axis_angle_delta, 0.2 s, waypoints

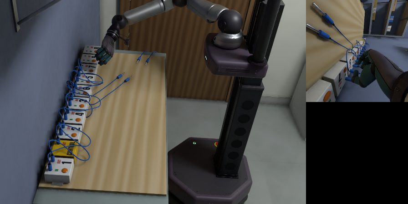R 675 36 107, 70 30 -64, -37 93 3, 10, tips 17 29 106, 17 65 108, 6 44 74, -10 40 66, -21 39 59. Base. Camera 455 1613 1111, -4 -79 -61, -100 -1 7

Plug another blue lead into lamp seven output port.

position: -3.4 -0.1 0.6; rotation: -0.39 0.74 0.55 18.3; gripper: 1.0; thumb: 0.0 -0.1 0.0; index: 0.0 0.0 0.0; middle: 0.0 0.0 0.0; ring: 0.0 0.0 0.0; little: 0.0 0.0 0.0
base: 0.0 0.0 0.0
